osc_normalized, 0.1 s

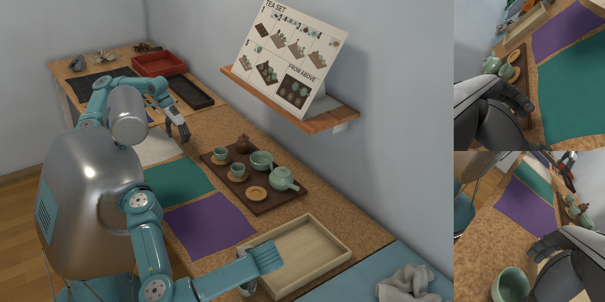R 338 -530 73, 1 0 -100, 32 95 0, 83, tips 15 -2 125, 21 96 126, 4 96 126. L 479 159 107, 0 1 -100, -34 94 1, 55, tips 15 -12 124, 21 -82 126, 4 -83 125. Base. Camera -155 -1162 1098, 45 67 -59, 84 -55 1

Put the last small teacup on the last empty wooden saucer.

[0.000, 0.000, -0.020, 0.000, 0.000, 0.000, -0.73, 0.000, 0.000, 0.000, 0.000, 0.000, 0.000, 0.000, 0.000, 0.000, 0.000, 0.000, 0.000, 0.000, 0.000, 0.000, -0.15, 0.000, 0.000, 0.000, 0.000, 0.000, 0.000, 0.000, 0.000, 0.000, 0.000, 0.000, 0.000]
